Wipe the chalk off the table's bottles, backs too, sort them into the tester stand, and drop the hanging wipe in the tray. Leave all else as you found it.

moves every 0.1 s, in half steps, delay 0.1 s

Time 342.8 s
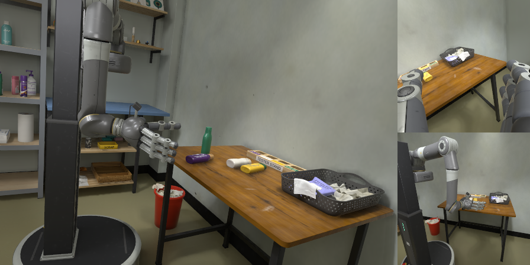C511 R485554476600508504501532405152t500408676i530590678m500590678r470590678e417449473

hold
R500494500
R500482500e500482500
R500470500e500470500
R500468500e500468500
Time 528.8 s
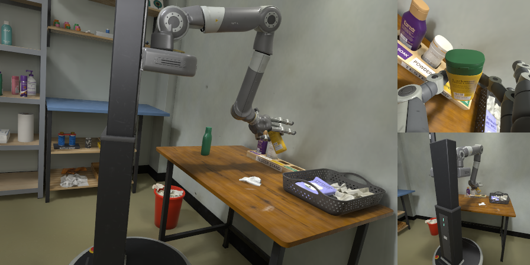C511 R609558588578544544562439450052t500460676i530600675m500536678r470600675e561431540

R564530525563534537500e516550443
R562536527550526530500
R556536524536518523500
R543530521521510514500
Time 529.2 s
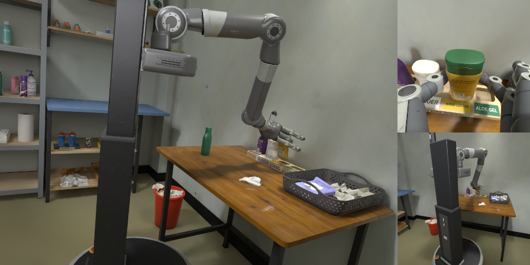C511 R623564593578543545554488417052t500461676i530600675m500536678r470600675e565442528

R527522514508504505500
R509514509
hold
hold
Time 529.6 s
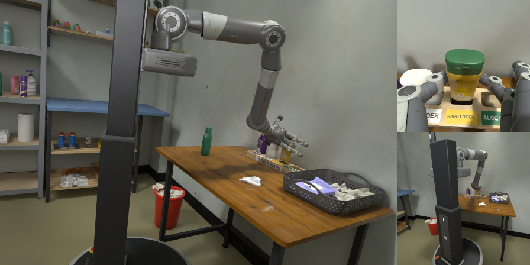C511 R630569596578543545550500413052t500461676i530600675m500536678r470600675e565449527

hold
R500500502
R500504502500498502500
R498508500500496502500
R498510498
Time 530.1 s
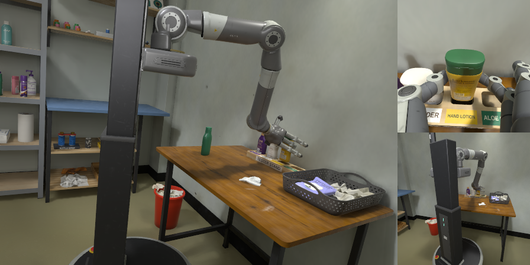C511 R630570597577544546551500414052t500461676i530600675m500536678r470600675e565449527

R500510500
R500510500
R500510500
R500510500
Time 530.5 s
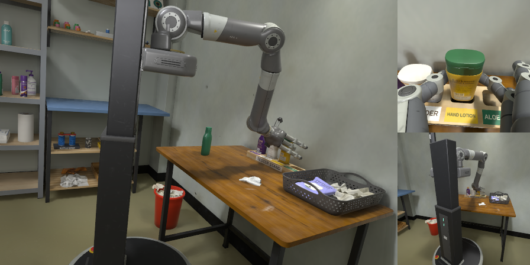C511 R630573596577544546551500414052t500461676i530600675m500536678r470600675e565451527

R500512500
R498512500
R498510500
R500508500
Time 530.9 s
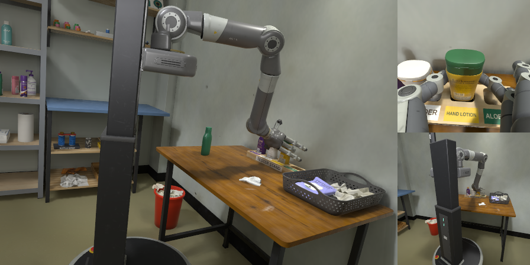C511 R630575596577544546551500414052t500461676i530600675m500536678r470600675e565454527

R500510500
R500512500
R500510500
R500510500
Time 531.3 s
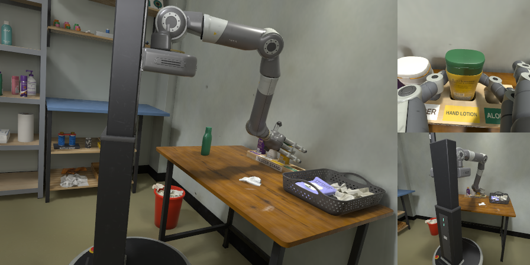C511 R630578597577544546551500414052t500461676i530600675m500536678r470600675e565456528

R500510500
R498508498
hold
hold
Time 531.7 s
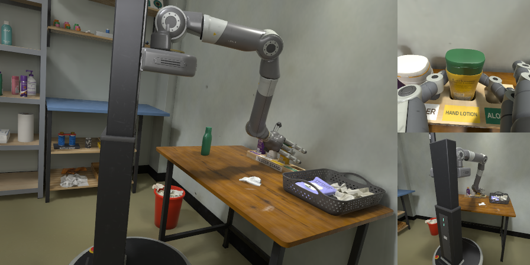C511 R630578597577543547551500414052t500461676i530600675m500536677r470600675e565457528

R500500500500500500500
hold
hold
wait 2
R500500500
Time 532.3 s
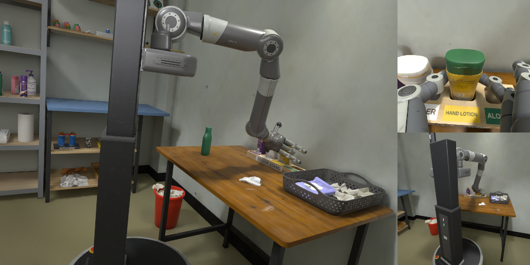C511 R630578597577543547551500414052t500461676i530600675m500536677r470600675e565457527

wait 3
Rt500515496m500478494
R500504500t500505499m500492499
R498508500500500502500t500499500m500501500
Rt500498500m500502500
Rt500497500m500503500
Rt500497500
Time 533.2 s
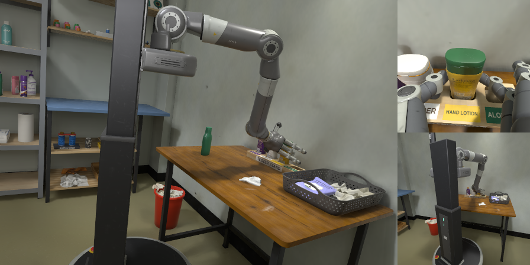C511 R630579597577544547551501414055t500459676i530600675m500538678r470600675e565458527

Rt500497500m500502500
Rt500498500i500503498r500503498
Ri500513492m500502500r500514491
Ri500519487r500519488
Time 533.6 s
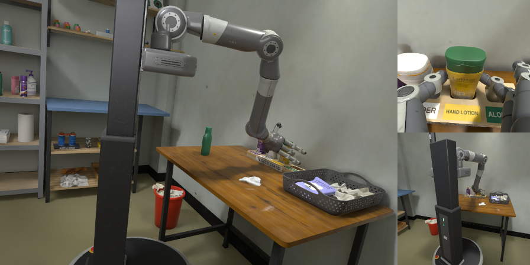C511 R630579597577544547551501414061t500456676i530600675m500541678r470600674e565458528

R500498498i500518487
R496496496i500513490r500512491
R490494493i500508494r500507494
R481490489i500505496r500505495
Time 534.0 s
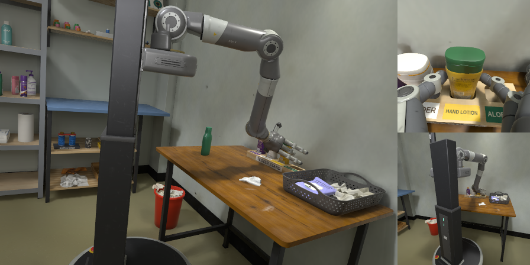C511 R630579596577544547551501414062t500456675i530620661m500542678r470619662e565457527

R469482484498500500500r500503497
R455468479494496498500r500505496
R441458478490492495500r500505496
R435452483480482493500
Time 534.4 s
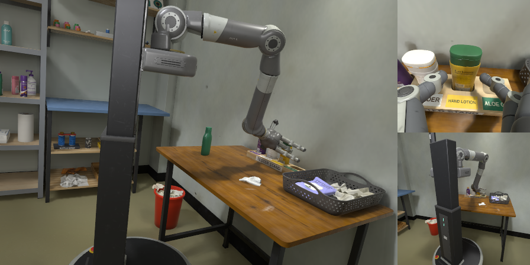C511 R624576593577545546552499414062t500456675i530624658m500542678r470620661e566452524

R428452493471470490500e490416525
R426456503461458489500
R423464510455446489500
R423470516455438491500
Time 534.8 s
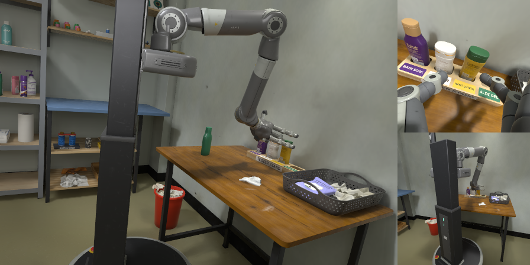C511 R609566590571549551565481427063t500456675i530624657m500542678r470624658e563435528

R422478518456434493500
R422486520462430493500e466430558
R420490522466428494500e466444552
R418494522470426494500e469454544
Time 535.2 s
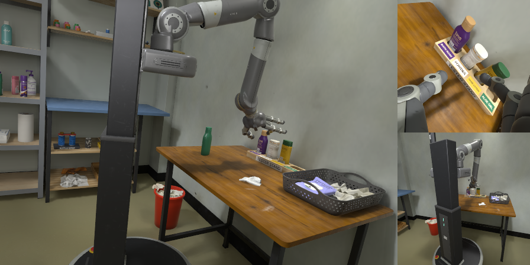C511 R591560594549563561587458474063t500456675i530624657m500542678r470623658e556417541

R418496524474426496500e469464542
R416498528478428500500e461472565
R414504530481430507500e456482585
R411508532483436517500e451496597
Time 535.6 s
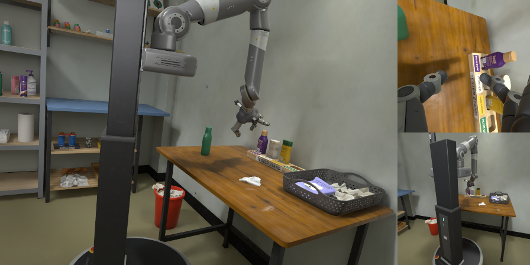C511 R570559600512576564581455538063t500456675i530624657m500542678r470623658e549408552

R411514534482446527500e455514595
R411522534481454537500e468532580
R413528534481460541500
R428534529481468539500
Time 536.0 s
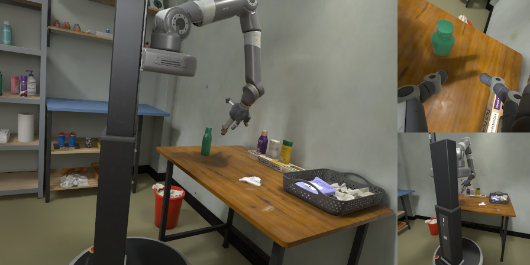C511 R549562608472581552564476573063t500456675i530624657m500542678r470623658e540411571

R442534524486476533500
R459528517492486522500
R475520510497492512500
R488510503
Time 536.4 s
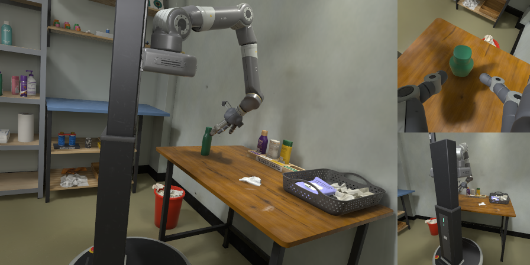C511 R535568613445575536552498585063t500456675i530624657m500542678r470623658e539424581

hold
R500500500
hold
Rt500495500m500505500
R498502500498502500500t500491500m500509500
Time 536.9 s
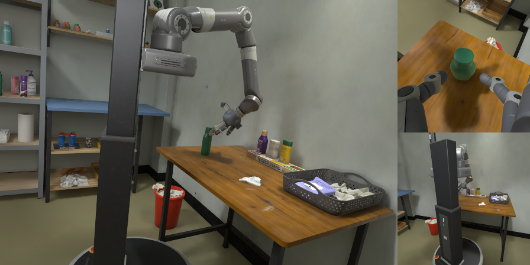C511 R534570613442574534551499586063t500456675i530624657m500542678r470623658e539426581

R496504500
R494508500500504500500
R492510499500506500500
R492512501500508500500
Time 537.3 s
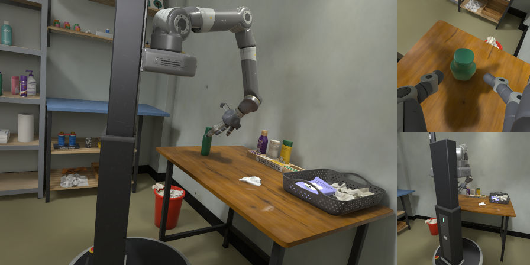C511 R533570613443575535552500586077t500449676i530624657m500550678r470623658e539426581

R490514503502508500500
R486518503500506500500
R483520507500504500500
R481524511
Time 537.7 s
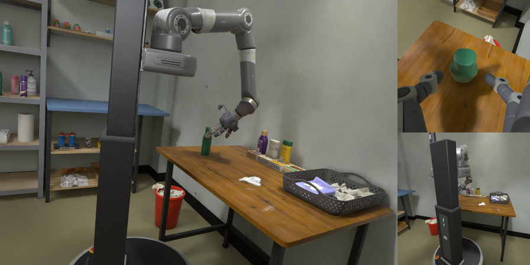C511 R531573614445574538557500582080t500447675i530624657m500551678r470623658e540428581

R481526513500502500500
R485520511
R490512505
R496506502
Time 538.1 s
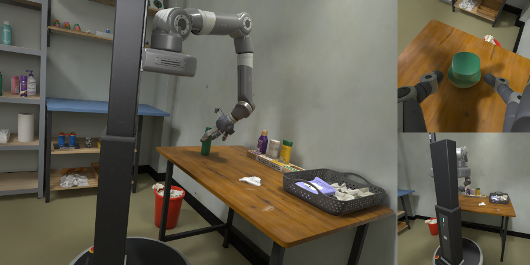C511 R527579616445574539558500581080t500447675i530624657m500551678r470623658e540432583

hold
hold
R500498500
hold
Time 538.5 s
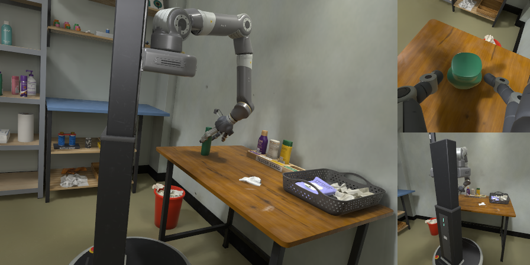C511 R526580617445574539558500581080t500447675i530624657m500551678r470623658e540433583

hold
Rt500505500m500495500
hold
Rt500505500m500495500
Rt500505500m500495500
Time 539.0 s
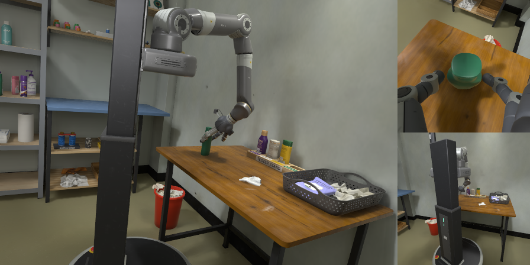C511 R526580617446574539558500581073t500451675i530624657m500547678r470623658e540433583

Rt500505500m500495500
Rt500505500m500495500
Rt500505500m500495500
Rt500505500m500495500
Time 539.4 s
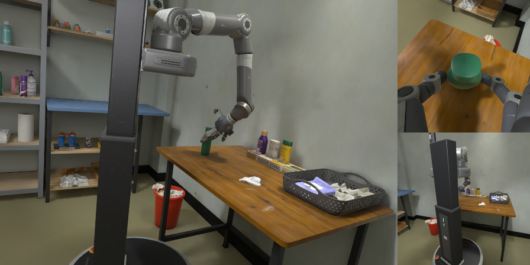C511 R526580617446574539558500581063t500456676i530624657m500542678r470623658e540433583

Rt500500501m500499500
Rt500507499i500499501m500489498r500499500
Rt500514497i500495504m500478495r500496503
Rt500520495i500491507m500470492r500493506
R502494500i500492507r500493505
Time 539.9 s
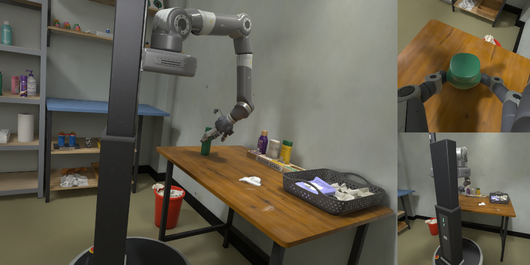C511 R526580617445574539558500581059t500457676i530624658m500540678r470621660e540433583

R506480496t500521495i500492506m500470491r500495504
R521462490500502496500i500492506m500470492r500495503
R538446481501504490500i500492505r500493504
R556438472499510482500i500492505r500495503
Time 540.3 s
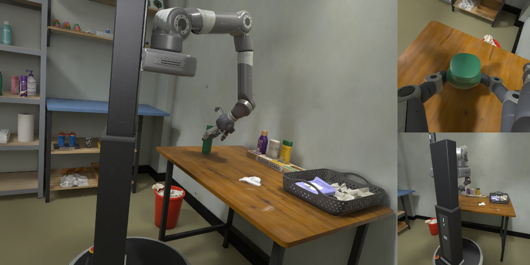C511 R528576616447575539559499581057t500458675i530613667m500539678r470612668e540428582

R575438463498518474500i500492505r500493504
R587446458496530470500i500492504r500493504
R596458455494542467500
R598470455494552469500i500496502r500495502e491446465
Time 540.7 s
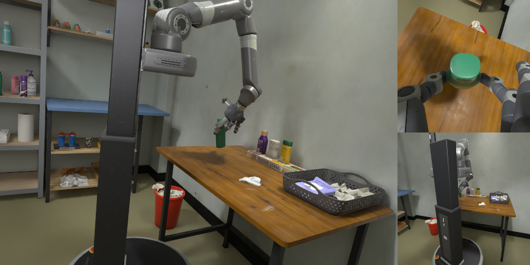C511 R545563608468584544569488572057t500458675i530603673m500539678r470603673e537411575

R600480455496562476500i500495502e496464472
R598488455499568482500i500495502r500497501e508478467
R595492457503570486500r500496502
R595496459507570488500
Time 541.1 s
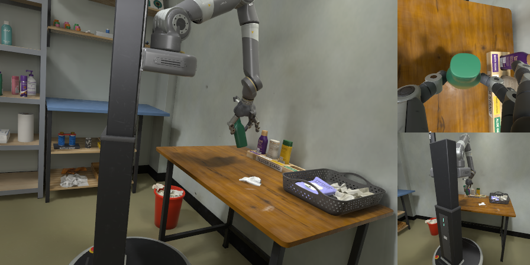C511 R567558598506588548590475535057t500458675i530596675m500539678r470598675e537402567

R599500461513574489500e512518501
R607504462519576491500e520526497
R611508460523576494500e531532484
R613510460526574496500
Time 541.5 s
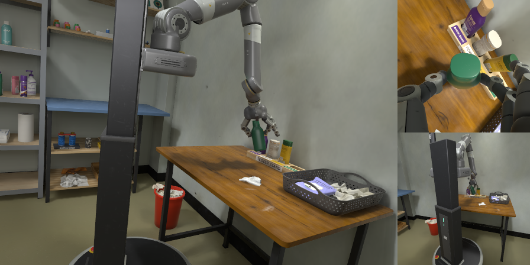C511 R590557589537582543593469480057t500458675i530595676m500539678r470595677e540405564

R615514462532570502500
R617518466533564508500
R618524471533554512500e551550434
R612526476529542512500e547554435
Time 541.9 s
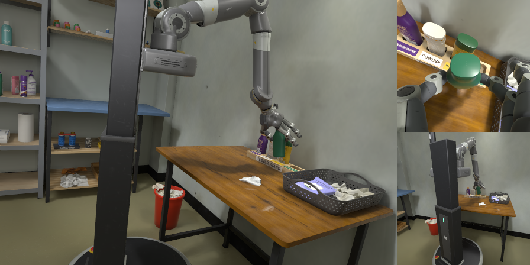C511 R616560580556575534568481430057t500458675i530595676m500539678r470595677e550413554

R597528485521528510500e538554445
R579526492514516507500
R554520498506508502500
R532512502
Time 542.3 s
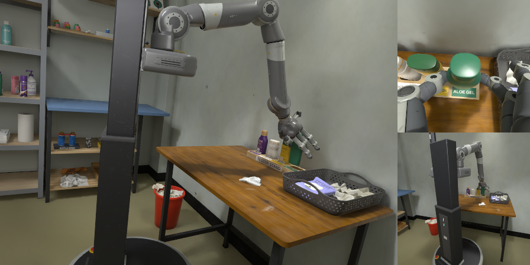C511 R637567576558575533551499414057t500458675i530595676m500539678r470595677e559424541

R512506505
hold
hold
hold
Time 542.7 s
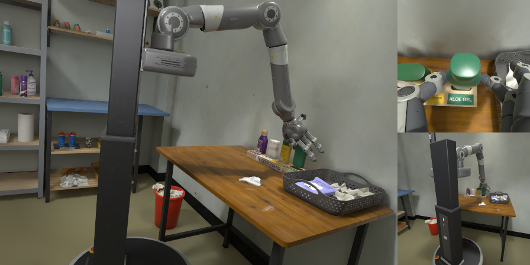C511 R642568576558574533550500413057t500458675i530595676m500539678r470595677e560428540

R500500502502498498500
R500500502502494498500
R500502500502492498500
R500504500502494496500
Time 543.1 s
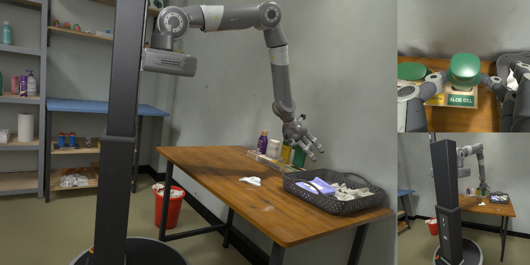C511 R641568576558574535551500414057t500458675i530595676m500539678r470595677e561428539

R500508500502496498500
R500510502
R500510500
R498510500
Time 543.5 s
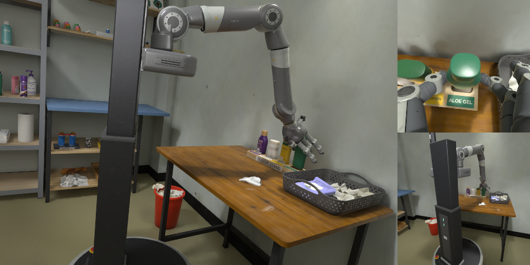C511 R642570577558572538554501416057t500458675i530595676m500539678r470595677e562431536

R498510500
R500510500
R500510498
R500510500
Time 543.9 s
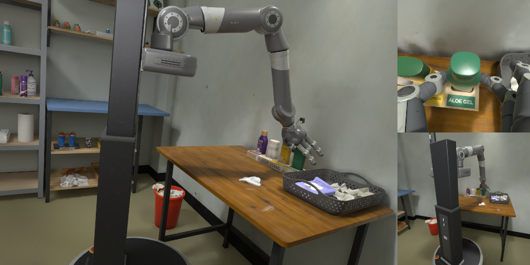C511 R641573577558572538554501416057t500458675i530595676m500539678r470595677e562433537

R500510500
R500510500
R500510500
R500510500
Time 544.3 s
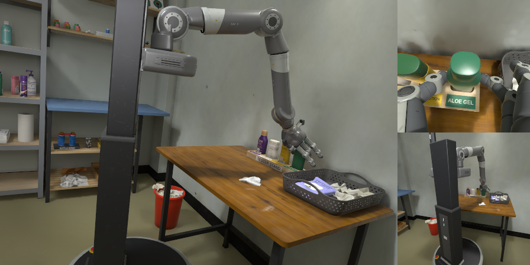C511 R641575577558572538554501416057t500458675i530595676m500539678r470595677e563435537

R500510500
R500510500
hold
hold
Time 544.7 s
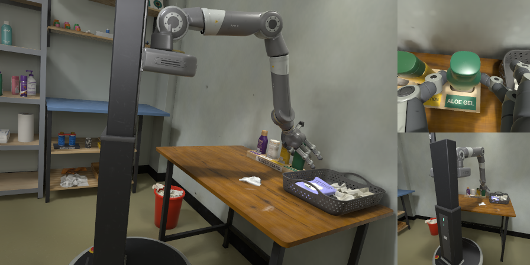C511 R642577577558572538554501416057t500458675i530595676m500539677r470595677e563437537

R500504500
hold
R500500500
hold
hold
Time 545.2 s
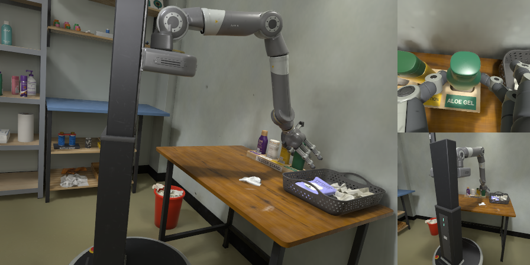C511 R642577577558572538554501416057t500458675i530595676m500539678r470595677e563437537

hold
Rt500520496m500472493
Rt500510498m500486497
R500502500t500499500m500500501
R500504500t500498500m500501500
Rt500497500m500502500
Rt500497500m500503500
